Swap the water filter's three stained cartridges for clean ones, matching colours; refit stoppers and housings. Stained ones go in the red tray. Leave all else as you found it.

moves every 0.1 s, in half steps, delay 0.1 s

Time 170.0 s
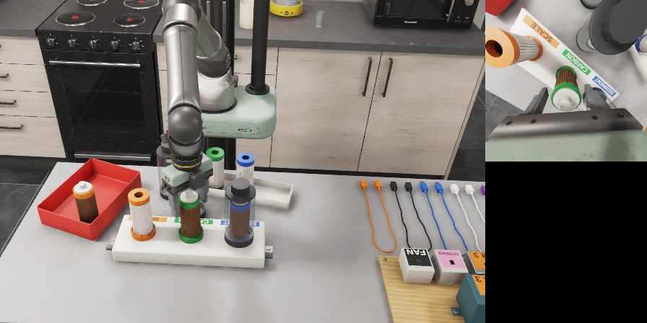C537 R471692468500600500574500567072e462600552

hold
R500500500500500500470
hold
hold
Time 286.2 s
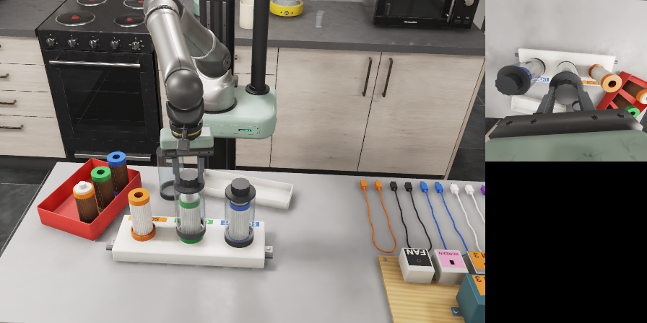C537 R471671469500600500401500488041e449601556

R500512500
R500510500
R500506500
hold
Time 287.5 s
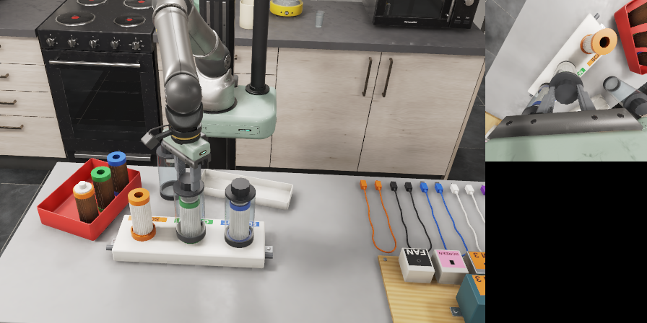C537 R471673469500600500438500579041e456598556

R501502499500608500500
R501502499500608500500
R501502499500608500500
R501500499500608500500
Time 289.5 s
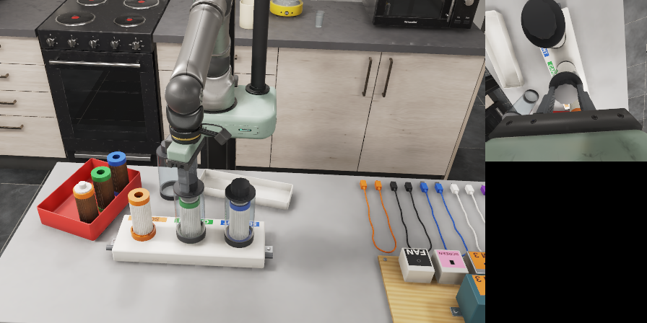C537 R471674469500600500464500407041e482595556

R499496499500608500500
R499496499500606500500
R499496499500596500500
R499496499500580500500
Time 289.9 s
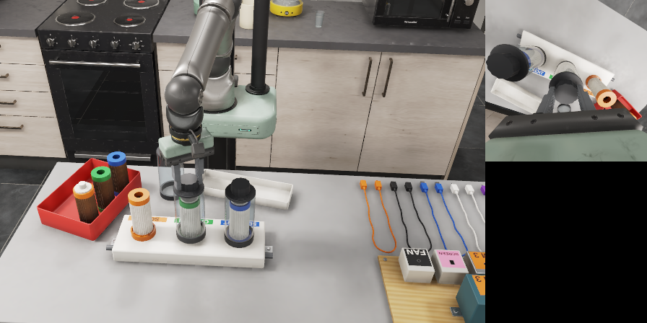C537 R471674469500600500407500463041e487596556

R499496499500546500500
R499496499500516500500
hold
hold
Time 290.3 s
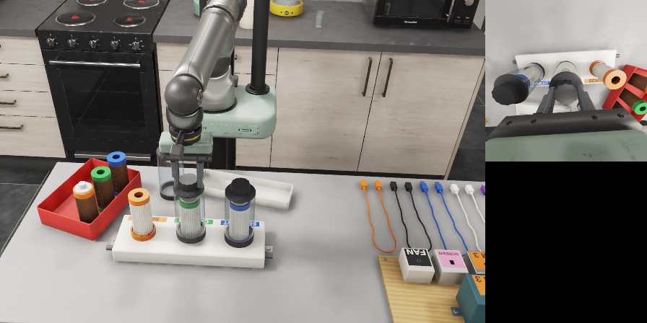C537 R471674469500600500400500501041e490597555

R499496499500498500514
hold
hold
hold
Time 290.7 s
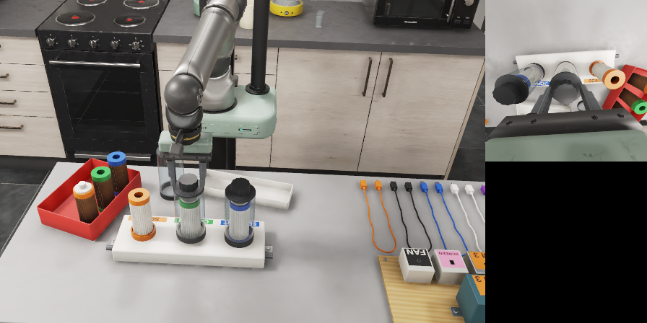C537 R471674468500600500400500501055e490597555

R501502501500494500500
R501500501500470500500
R500500500500444500500
R497500500500418500500
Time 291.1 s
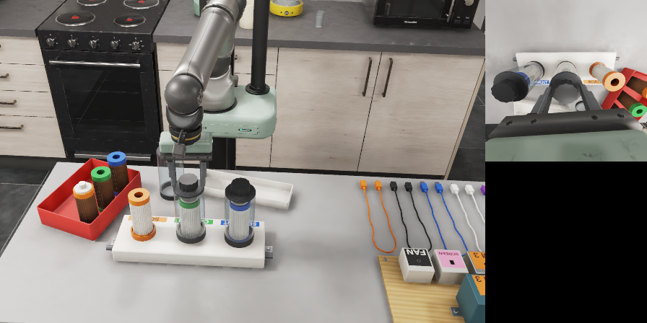C537 R471674469500600500400500491055e489597555

R500500500500400500500
R500500500500394500500
R500500500500392500500
R500500500500392500500
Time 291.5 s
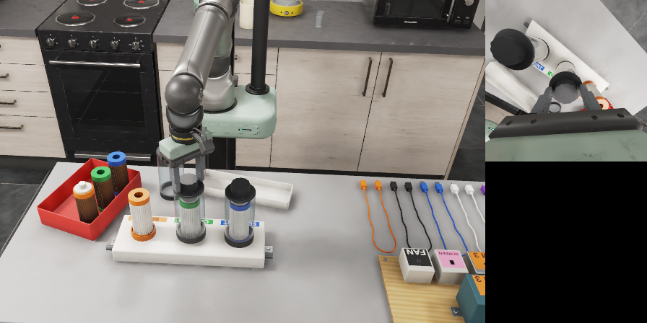C537 R471674469500600500439500421055e483595556

R499500501500392500500
R500500500500392500500
R500500500501394499500
R500500500501394499500
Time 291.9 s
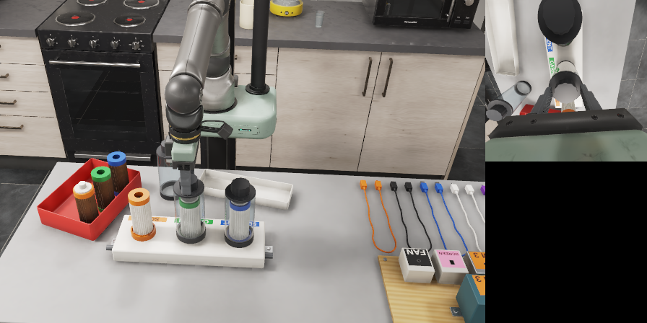C537 R471674469500600500508500400055e479595557

R500500500500392500500
R500500500500392500500
R500500500500392500500
R500500500500392500500
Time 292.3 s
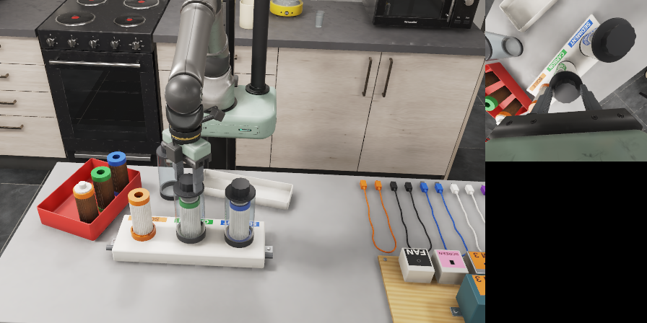C537 R471674469500600500585500447055e473595557

R500500500500392500500
R500500500500392500500
R500502500500392500500
R500500500500392500500
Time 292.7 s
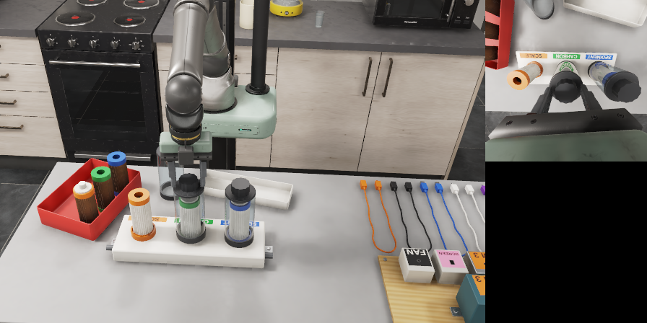C537 R471674469500600500596500528055e468595557

R500500500500394500500
R500500500500394500500
R500500500500392500500e469508500
R500500500500392500500
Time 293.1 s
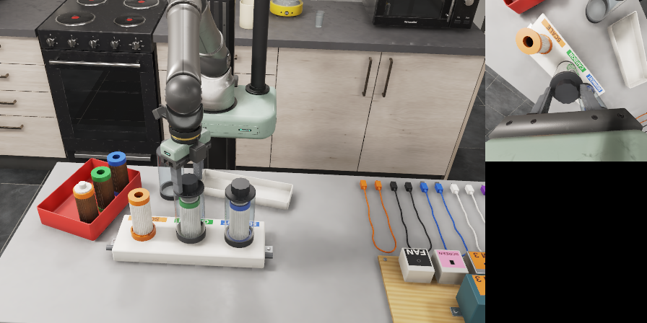C537 R471674469500600500554500584055e464595557

R499500501500392500500
R500500500500392500500
R500500500500392500500
R500500500500392500500
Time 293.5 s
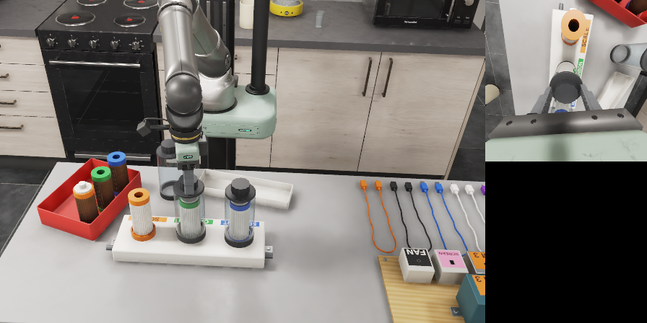C537 R471674469500600500463500593055e457598557

R500500500500392500500
R500502500500394500500
R500500500500396500500
R500500500500404500500
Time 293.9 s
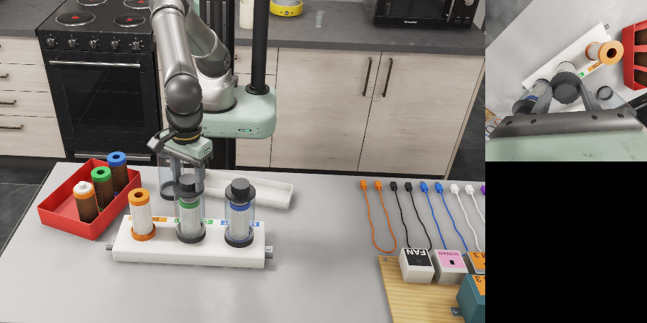C537 R471674469500600500407500536055e451600556

R500500500500420500500
R500500500500452500500
hold
hold
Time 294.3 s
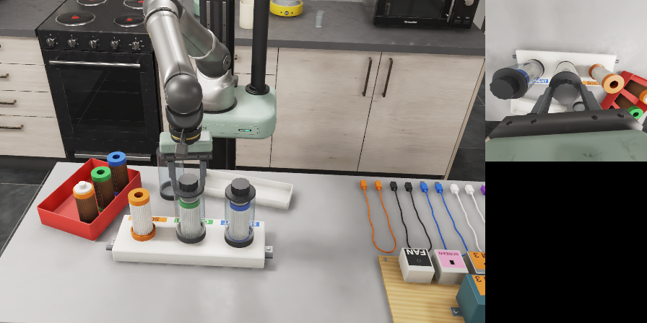C537 R471674469500600500401500488055e449601556

hold
R500500500500500500460
R501500499500500500460
R500500500500500500460
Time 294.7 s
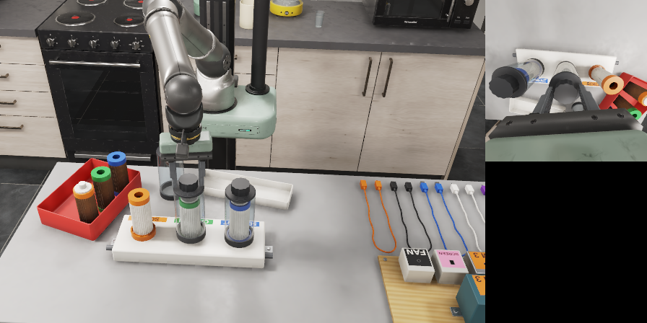C537 R471674469500600500401500487042e449601556

R500500500500500500490
R500500500500516500490
R500500500500544500490
R500500500500572500500
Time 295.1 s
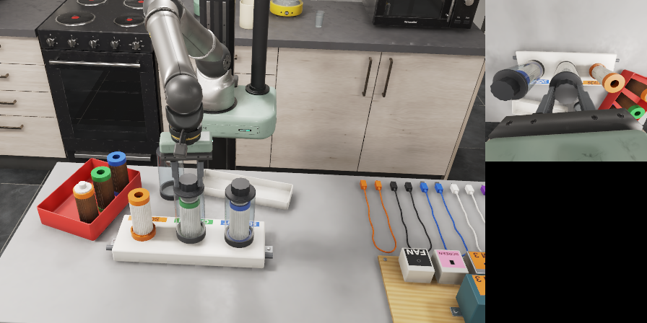C537 R471674469500600500400500503042e450601556

R500500500500592500500
R500500500500604500500
R500500500500608500500
R500500500500608500500
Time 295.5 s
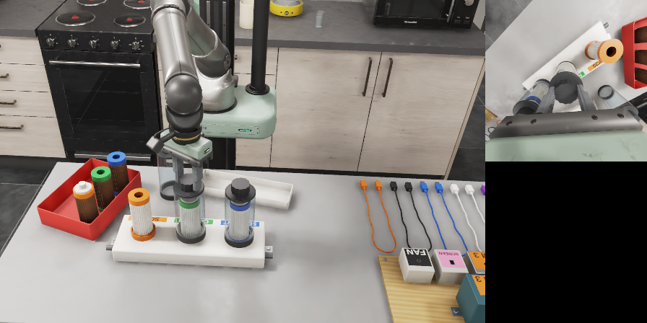C537 R471674469500600500431500572042e455598556

R500500500500608500500
R500500500500608500500
R500500500500608500500
R500500500500608500500
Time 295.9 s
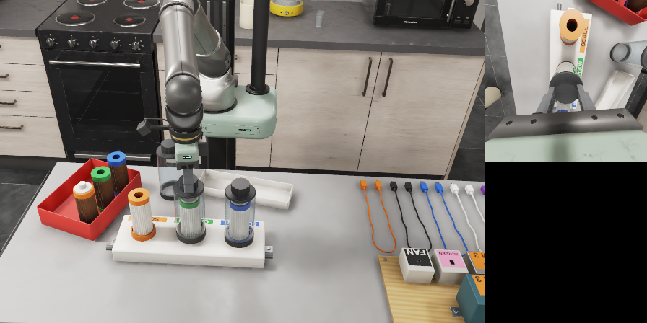C537 R471674469500600500496500600042e460597557

R501500499500608500500
R501500499500606500500
R500500497500608500500e516498499
R499500499500608500500
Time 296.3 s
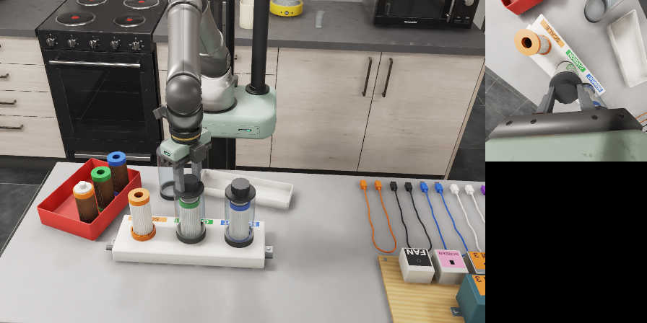C537 R471674469500600500579500562042e466595557

R499500499500608500500
R500500497500608500500
R500500497500608500500
R499500499500608500500
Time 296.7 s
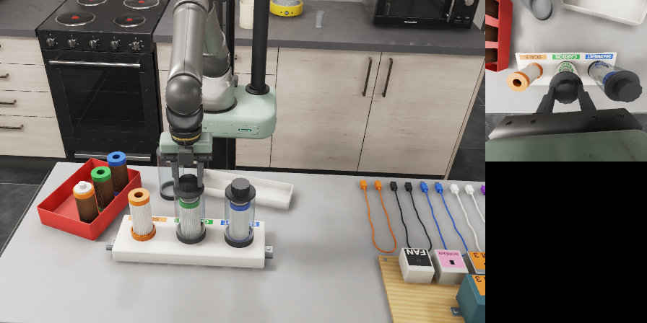C537 R471674469500600500599500483042e471595557

R499500499500608500500
R499500499500608500500
R499500499500608500500
R499500499500608500500
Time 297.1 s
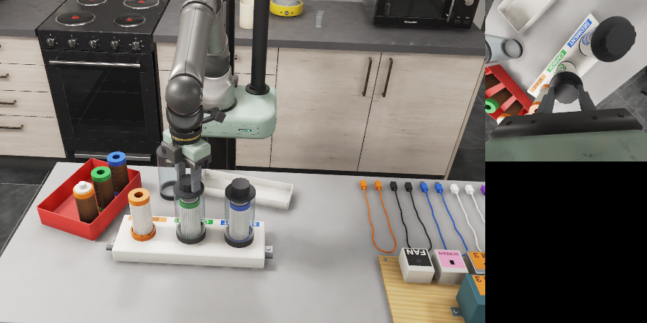C537 R471674469500600500554500416042e476595557

R499500499500606500500
R499500499500606500500
R499500499500608500500
R499500499500608500500
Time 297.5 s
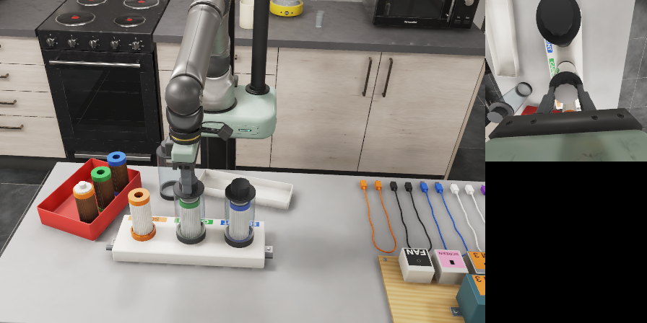C537 R471674469500600500485500401042e480595556

R499500499500608500500
R499500499500608500500
R497500500500608500500
R497500500500602500500
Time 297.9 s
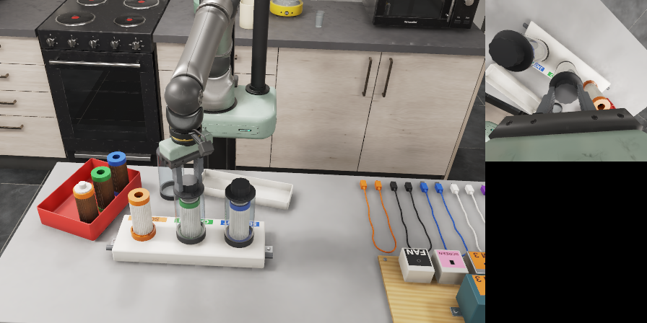C537 R471675469500600500411500454042e487596556

R499500499500590500500
R499500499500564500500
R499500499500528500500
hold
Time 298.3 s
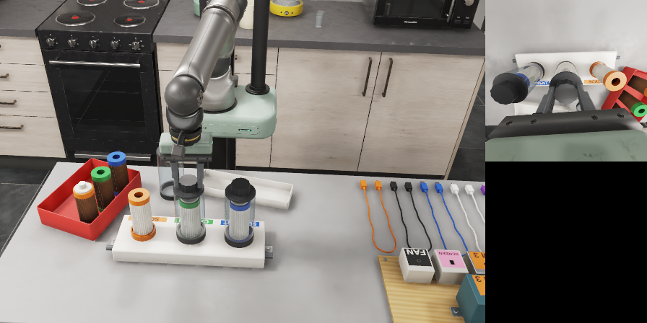C537 R471675469500600500400500501042e490597555

R499500499500500500500
hold
R499500499500500500513
hold
hold
